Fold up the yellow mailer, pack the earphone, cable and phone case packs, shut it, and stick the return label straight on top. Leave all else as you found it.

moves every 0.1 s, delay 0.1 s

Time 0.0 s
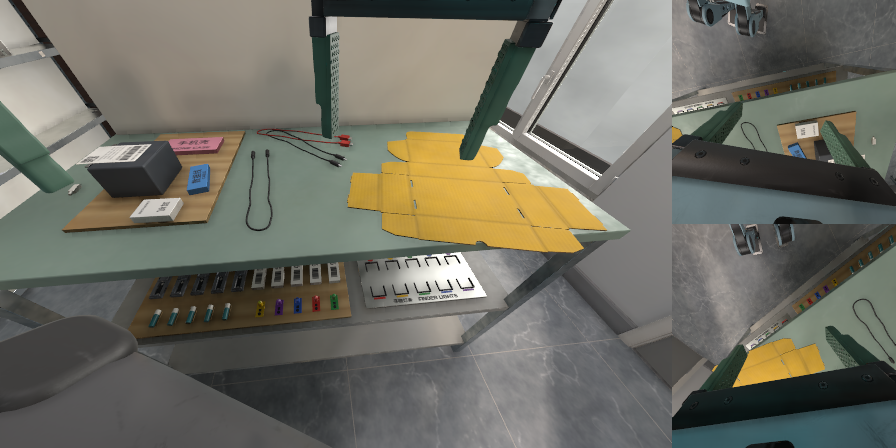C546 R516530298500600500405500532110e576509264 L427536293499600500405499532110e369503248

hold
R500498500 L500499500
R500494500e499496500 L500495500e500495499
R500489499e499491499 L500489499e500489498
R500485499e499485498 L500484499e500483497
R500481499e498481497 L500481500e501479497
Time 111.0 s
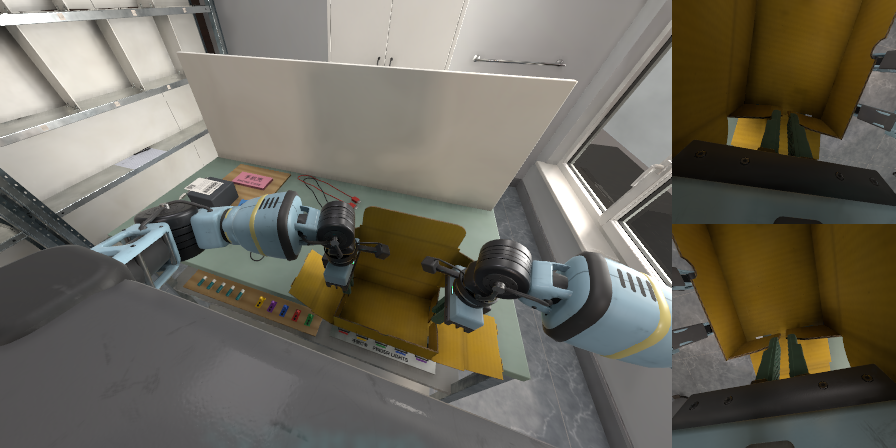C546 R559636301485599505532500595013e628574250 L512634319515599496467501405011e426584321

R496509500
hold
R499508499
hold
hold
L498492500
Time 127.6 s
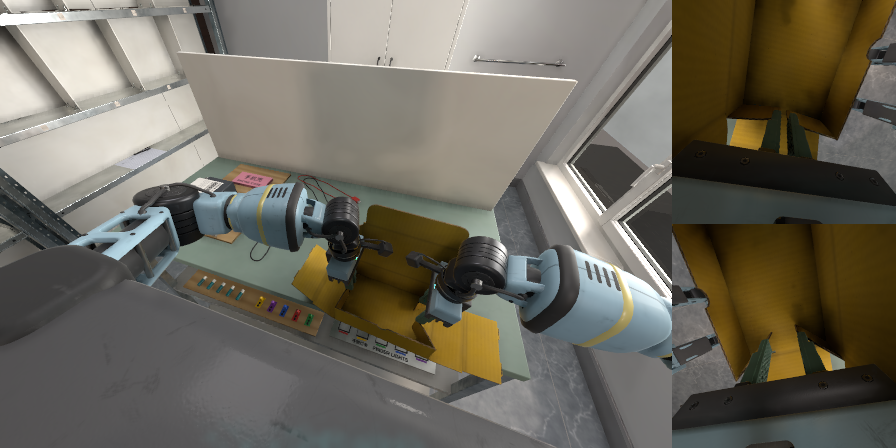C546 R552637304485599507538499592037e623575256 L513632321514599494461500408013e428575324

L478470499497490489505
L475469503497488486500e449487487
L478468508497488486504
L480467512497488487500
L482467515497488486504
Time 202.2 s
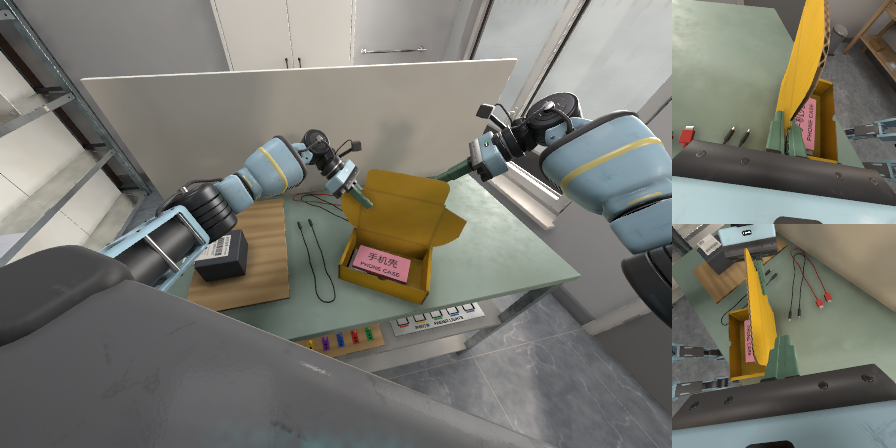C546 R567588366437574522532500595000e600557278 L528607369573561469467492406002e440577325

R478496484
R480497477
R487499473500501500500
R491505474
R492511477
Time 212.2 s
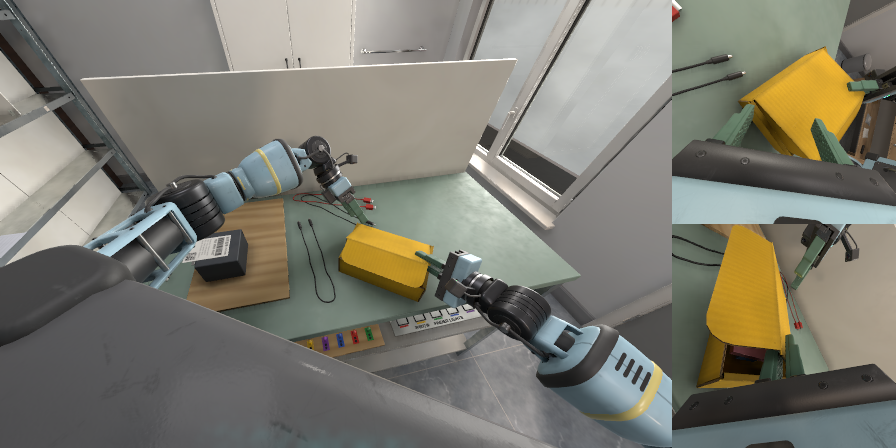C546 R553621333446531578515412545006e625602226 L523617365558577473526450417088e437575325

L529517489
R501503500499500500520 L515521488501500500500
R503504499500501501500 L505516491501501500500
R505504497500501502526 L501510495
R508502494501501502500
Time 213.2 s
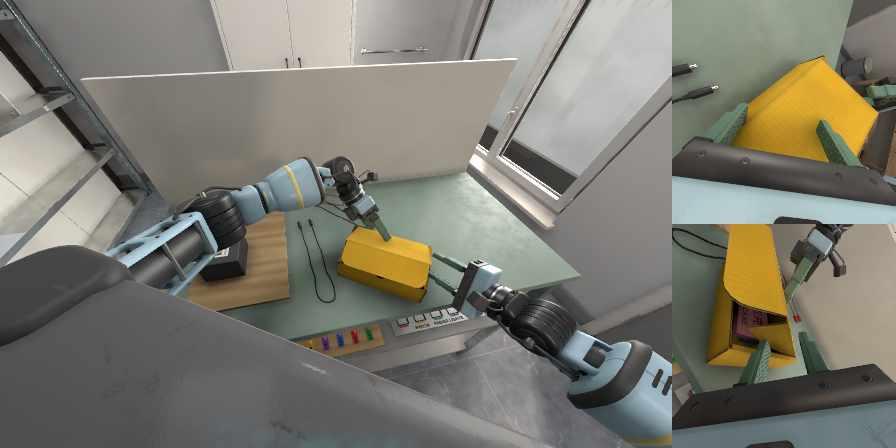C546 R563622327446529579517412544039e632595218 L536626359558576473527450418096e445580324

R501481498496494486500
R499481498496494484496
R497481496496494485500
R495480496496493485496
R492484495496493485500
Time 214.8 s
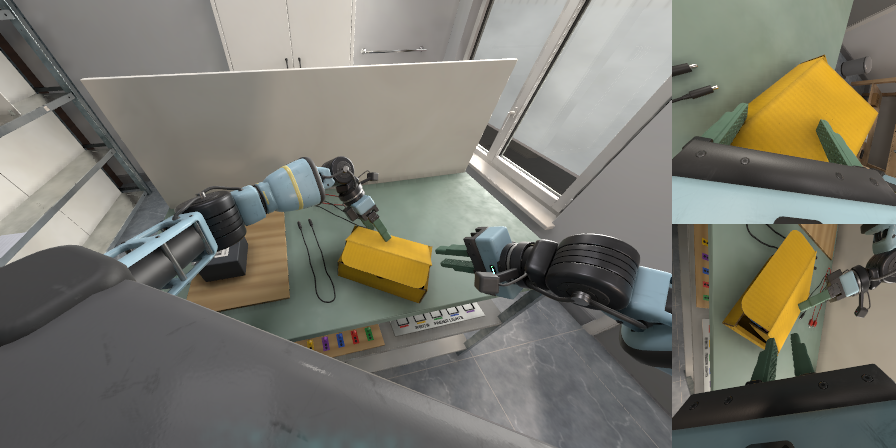C546 R558604320458568560456427552021e637571234 L536626359558576473527450418096e445580324

R500500500
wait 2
R478502503500499497495
R456504506499497493490e478505543
R448507508498497491500e470504551
R450509507498497492497
R451513506498496492500
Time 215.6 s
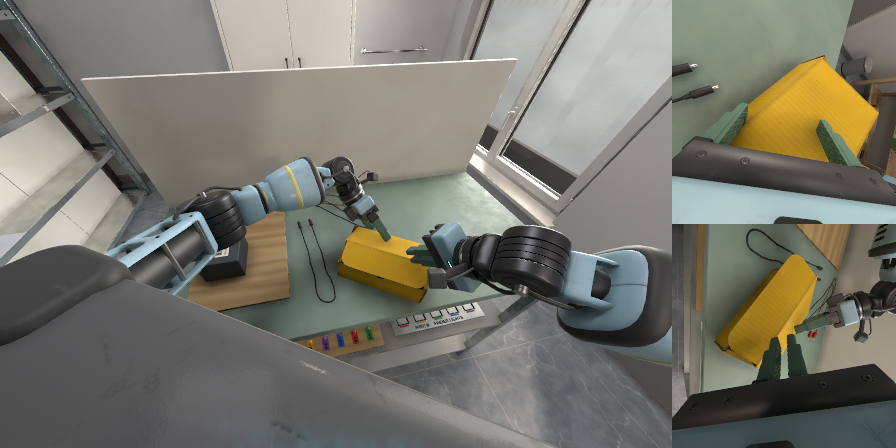C546 R541606323462573557447433552005e629573249 L536626359558576473527450418096e446580323

R453517506498496492495
R454520506498497492500
R457521505498497492500
R475518506 L500499501500499500500
R494515507 L500497502499498501500
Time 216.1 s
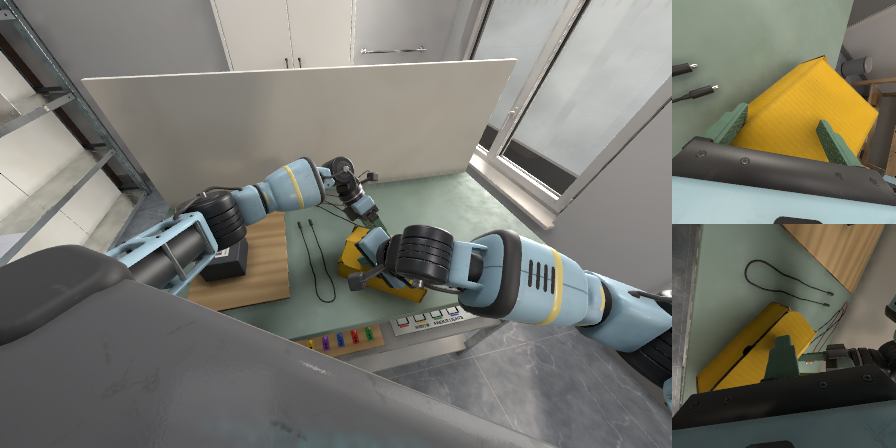C546 R516616326470580552435443550000e607577270 L536626359558576473527450418096e446580323

R504515507
R505516509500500500500
R505514512
R505511513
R505509512
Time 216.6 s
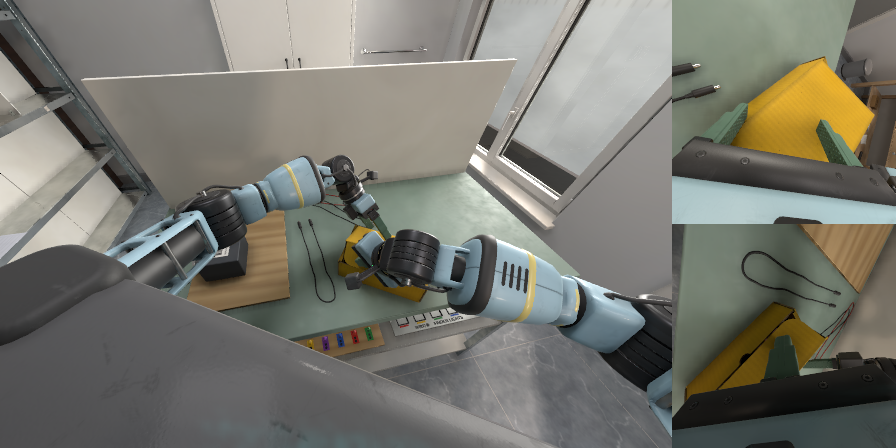C546 R517624331470580552435443550000e604580270 L536625360558577473529449419097e446579324

R505509510 L501501499500501500500
R503508505 L501502498501502499500
R501507501 L500504496502503499500
R500507498 L500507496503505499500
R499506497 L501509495503506499500
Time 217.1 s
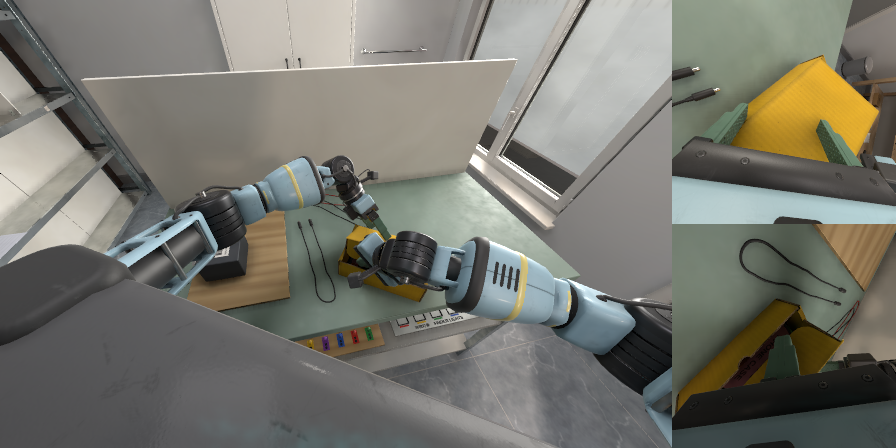C546 R518628333470580552435443550000e604582270 L536626360559576473525451416096e445580324

R499503496 L501510496503505499500
R498499494 L500510496503504499500
R496493488 L501510496503505498500
R494487484 L501510497504507498500
R495490489 L502510498505507498500
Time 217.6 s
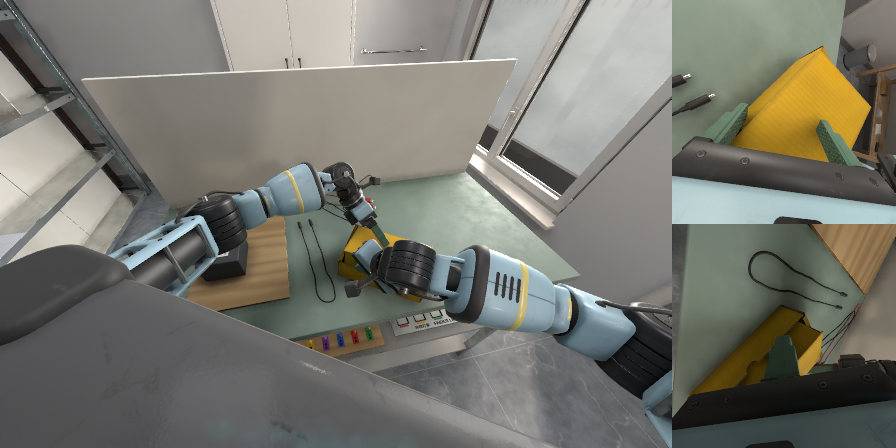C546 R517628328470580552435443550000e604583269 L536629358559576473516456412096e445582323

R498496496 L502511498506507498500
L501512499505506499500
L501510499503504499500
L500508500
L500507500
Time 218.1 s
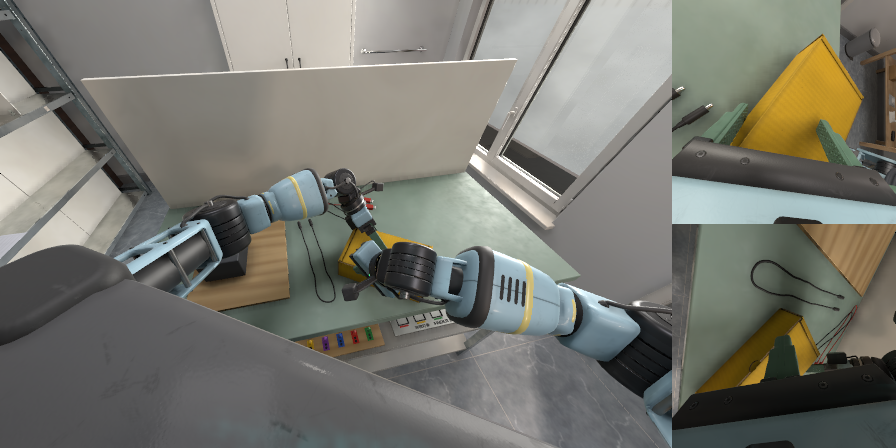C546 R516626326470580552435443550000e604583269 L537634358559576472506462408096e447584322

L499505500
hold
hold
hold
L498483502499496500503
L495461504496491499500
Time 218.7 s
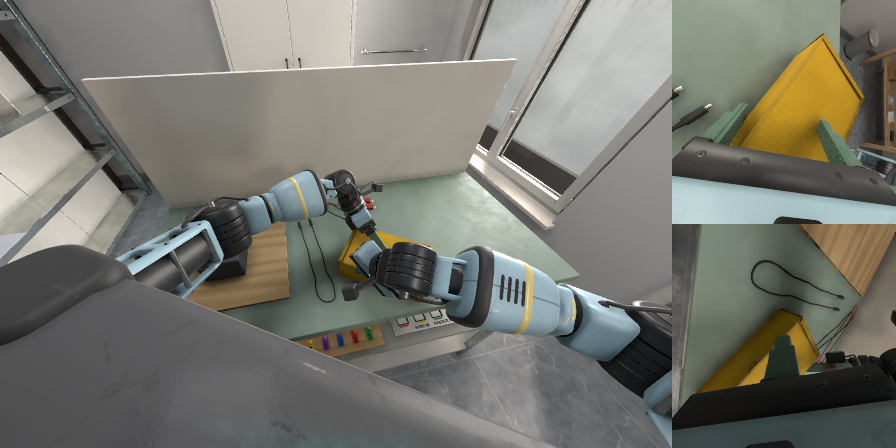C546 R516626326470580552435443550000e604583269 L537632358560575472508460409097e446584322

L487451504494489498500
R500498499499501500510 L476459499493489498495
R500487499495505503507 L464473497493490498500
R500473500491508505505 L453486495493490498492
R505470501488510506500 L449495494493490498500
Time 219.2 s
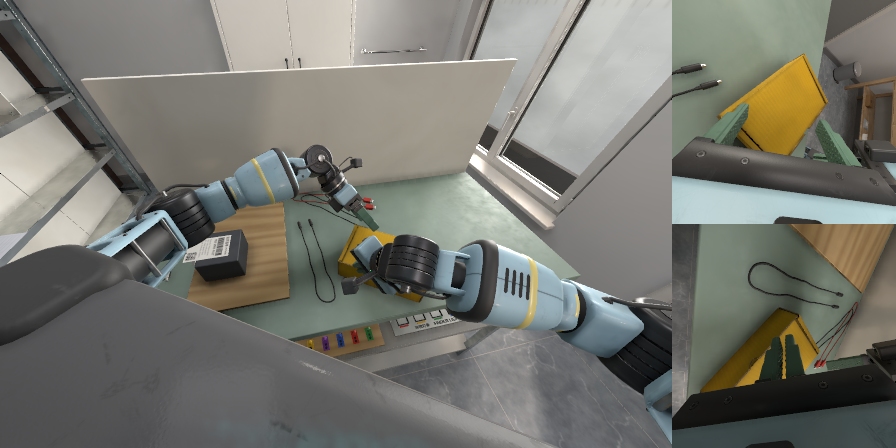C546 R516622326470582549439444556004e604582270 L524613358567570476523450416089e430579323

R512474502488511506504 L449497493493490498495
R522483503488511506500 L449498494493489498500
R528492504488511507504 L450497494493490497496
R532498505488511507500 L449497494492490497500
R532501505489510506503 L449497495492490498495
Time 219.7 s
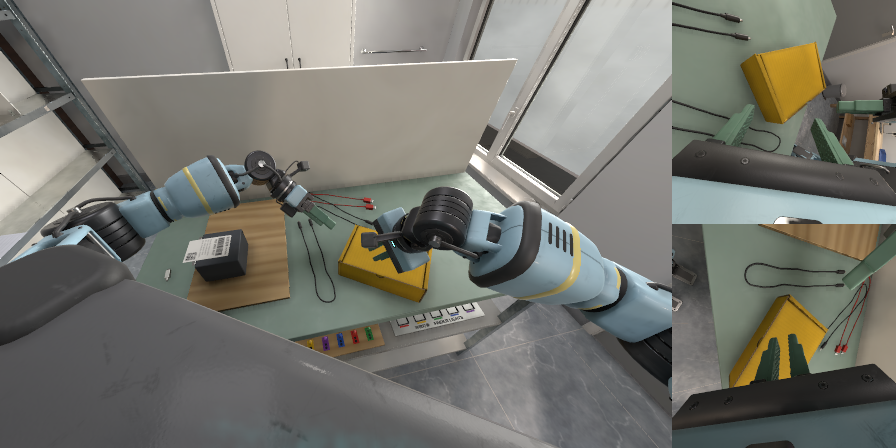C546 R526612328469588536460454579014e607576270 L495611354574564482536439430080e401579312

R532502506488510506500 L448498495493490498500
R532502505488511506503 L449498494493490498495
R532502505488511507500 L449497494493489498500
R532502505489511507504 L450496495493490498495
R533502506489511506500 L449497495493490498500
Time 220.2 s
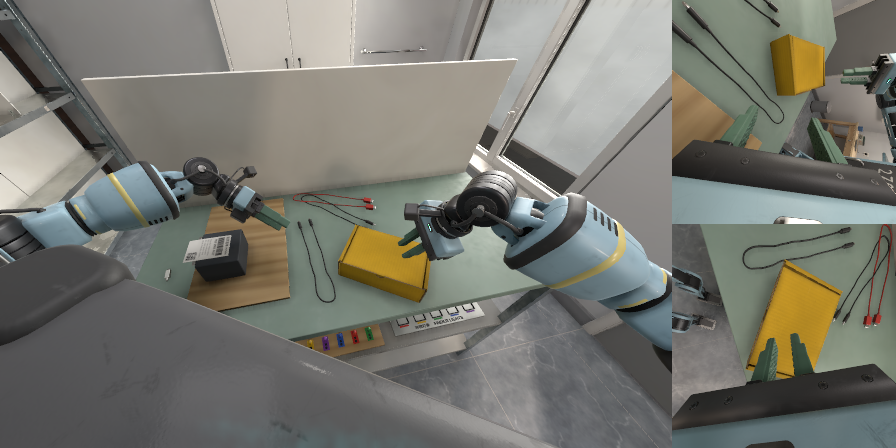C546 R544612331464591522482470594024e615576264 L467610351580559489546428447065e379571296

R532502506488510506503 L449497494493490498495
R531502505488510506500 L449497494493490498500
R532502505488511506503 L448497495493489498495
R532502505488511506500 L449497494493489498500
R529502505489510506500 L450497494493490498495
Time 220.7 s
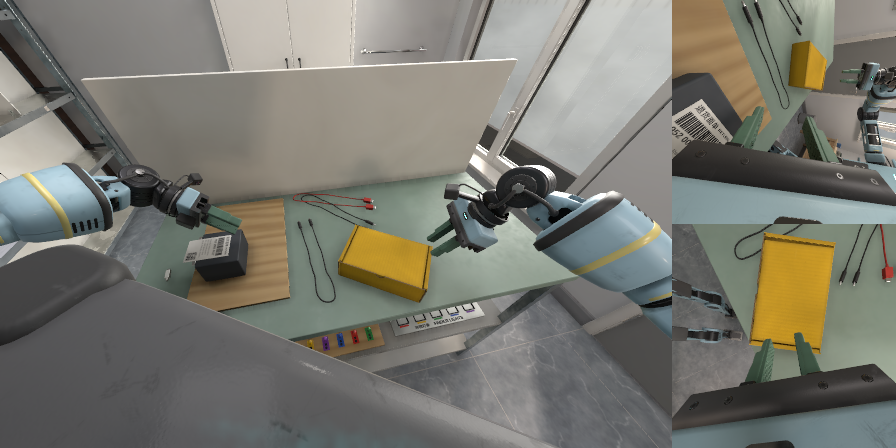C546 R562614334457590510505491600030e619575261 L438608348584555498552421468055e367557281

R518501503494506504500 L449497494493490498500
R506501501498502501500 L448497494493490497496e495483485
L448497494493490498500e496487486
L449497494493490498495
L450501494493490498500
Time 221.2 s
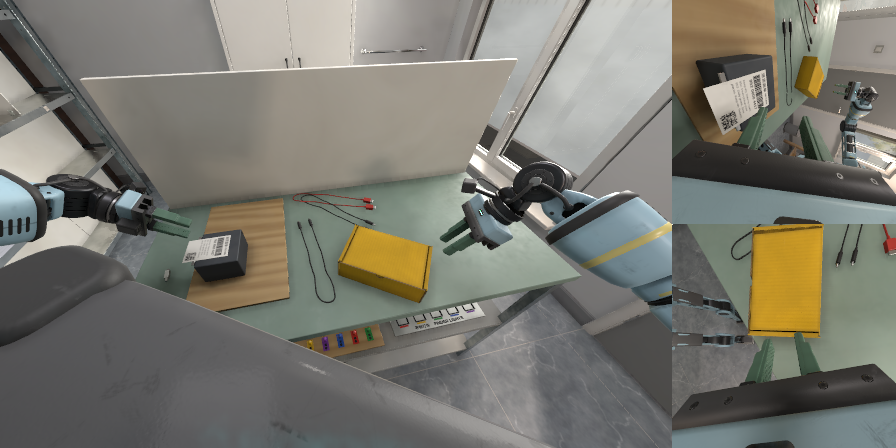C546 R568614335453588506513500599030e619575260 L410606344585552508552415489041e363545271

L454509495493490498495
L468526496493489498500
L485539498493490498500
L496529499496494499500
L500511500
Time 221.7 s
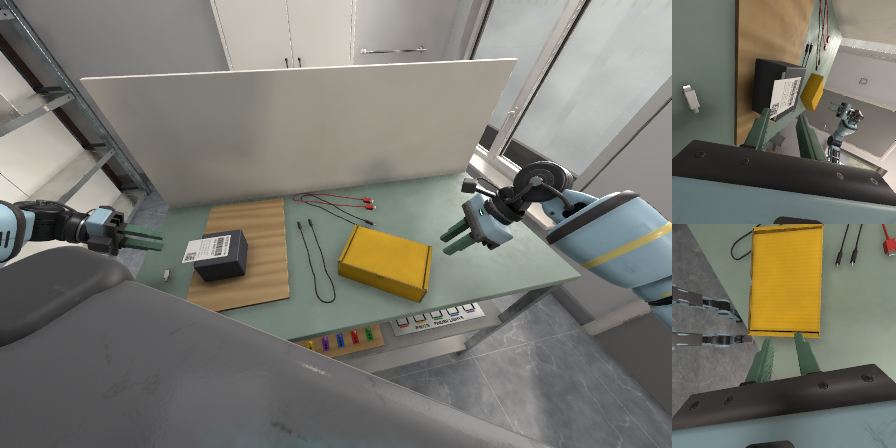C546 R568614335453588506513500599030e619575260 L392619342585549518548413510036e364547271

hold
hold
L513514503
L524526506
L527521506
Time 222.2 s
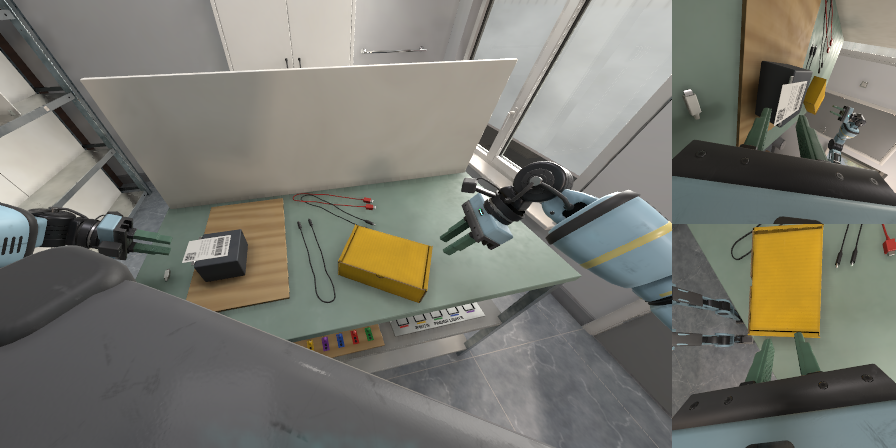C546 R568614335453588506513500599030e619575260 L396623343585549518548413510036e364548272

L523507505500500500497
L515498503
L507495501500500500497
L502496500500499500497
L500498500
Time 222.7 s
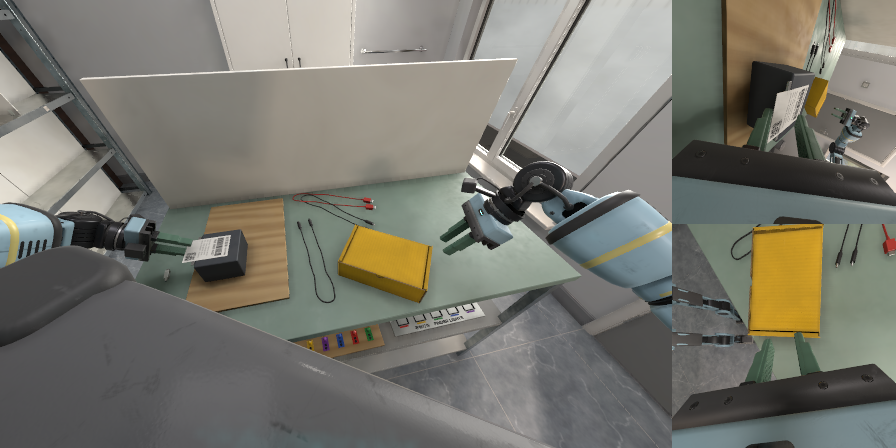C546 R568614335453588506513500599030e619575260 L405625345585549518548413510030e364551274

L500499500500500500497
L500500500
L500500500500500500497
hold
L500500500500500500497
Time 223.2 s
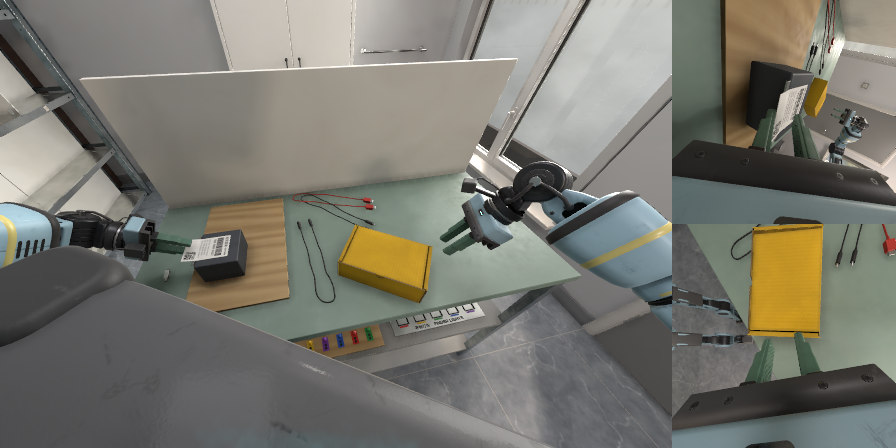C546 R568614335453588506513500599030e619575260 L405625345585549518548413510024e364551274

hold
L500500500500500500497
hold
L500500500500500500497
hold
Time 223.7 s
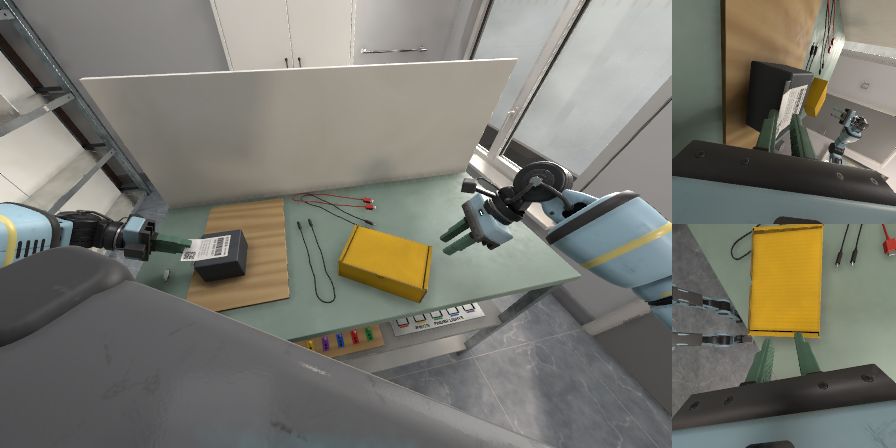C546 R568614335453588506513500599030e619575260 L405625345585549518548413510015e364551274

L500500500500500500497
hold
L500500500500500500497
hold
L500500500500500500497
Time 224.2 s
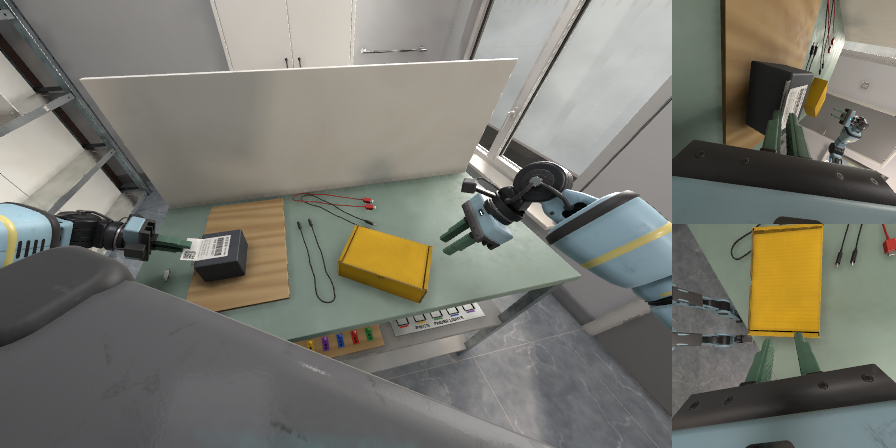C546 R568614335453588506513500599030e619575260 L405625345585549518548413510009e364551274

hold
L500500500500500500497
hold
hold
hold
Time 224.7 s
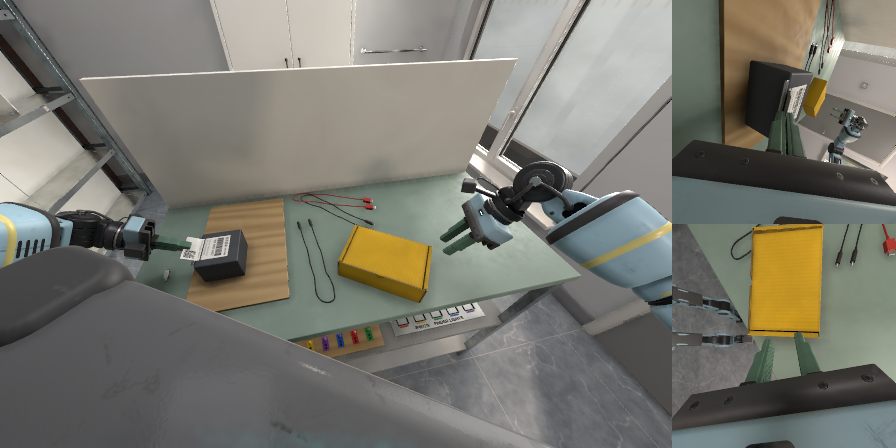C546 R568614335453588506513500599030e619575260 L405624345585549518548413510000e364551274

hold
L495494499
L491485498
L488471498
L491462498
L497458499
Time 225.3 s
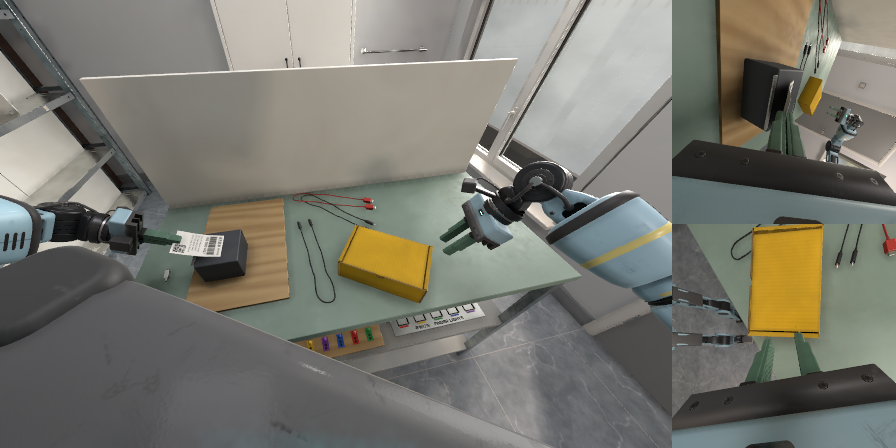C546 R568614335453588506513500599030e619575260 L401615344585549519548413510000e364546271

L507461502
L525475508501495499500
L542491513503490497500
L550498514503487495500
L550498513502487495500
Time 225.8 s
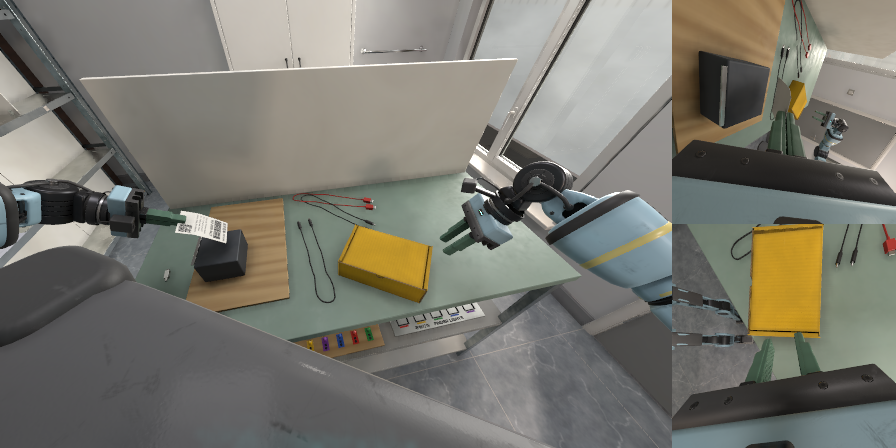C546 R568614335453588506513500599030e619575260 L417602348584546530544411513000e363538266

L550498511501487495500
L551499510500487494500
L550500508499487494500
L550500507498488494500
L551500506496489494500
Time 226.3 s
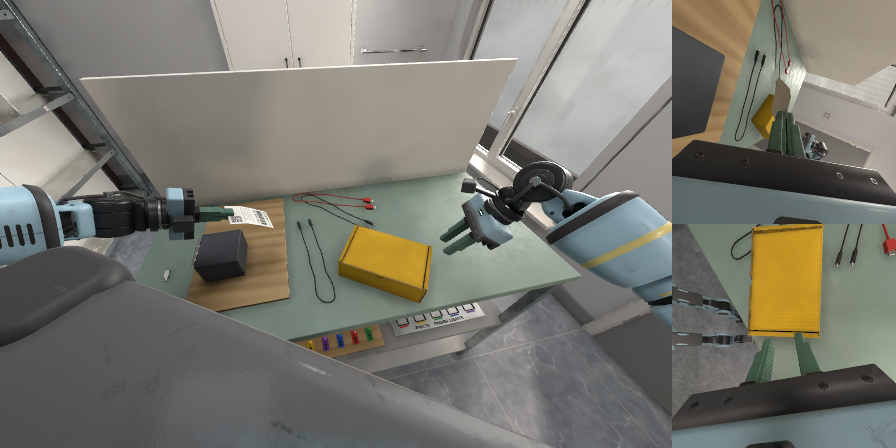C546 R568614335453588506513500599030e619575260 L441601353579538548531408522000e363542268

L550500505495489494500
L543501503495491495500
L536501501496494497500
L533500501497494497500e510518520
L539500501495493497500e515518527
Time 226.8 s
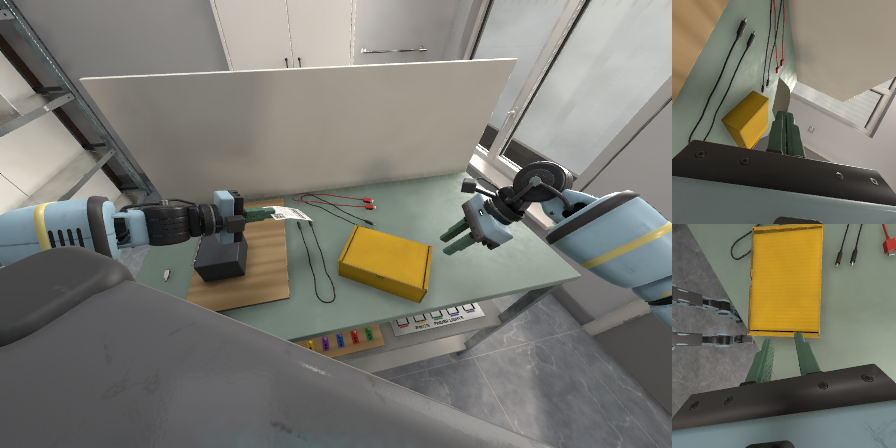C546 R568614335453588506513500599030e619575260 L467602354573536558517408535000e367557281

L547500500494493498500
L550504498493493500500
L551502497493493500500
L551502495494493502500
L550502494494494503500
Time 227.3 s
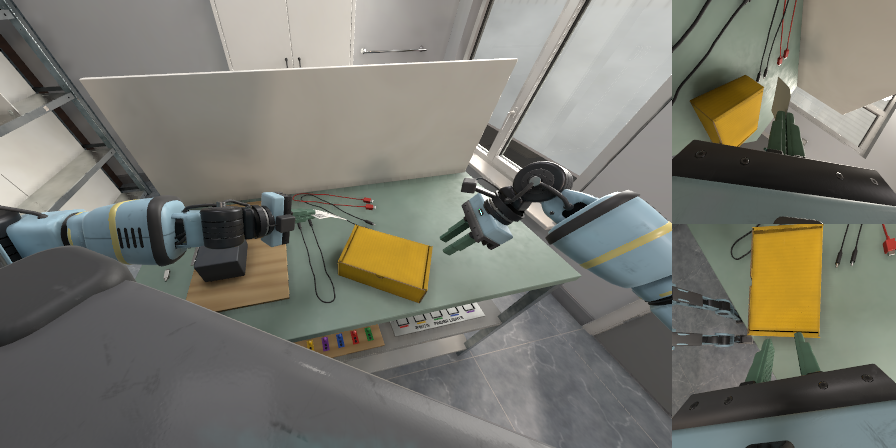C546 R568614335453588506513500599030e619575260 L491602354567541562511412547000e379567297

L550503493494494505500e551515538
L548503493495494507500
L548503492497494509500
L548505490498494510500
L547504489499493510500
